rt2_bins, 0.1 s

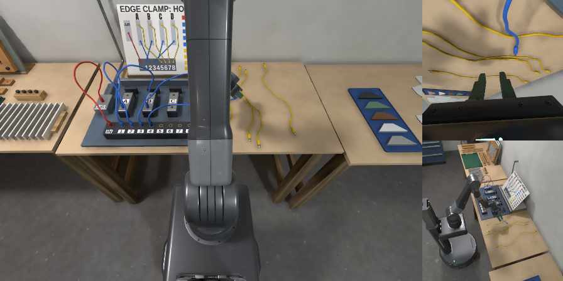R 556 -117 937, 34 -52 -78, 84 55 0, 26. Base. Head 0 55. Camera -97 0 1514, 57 0 -82, 0 -100 0

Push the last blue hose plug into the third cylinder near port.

0 146 127 122 126 128 133 195 128 128 128 128 128
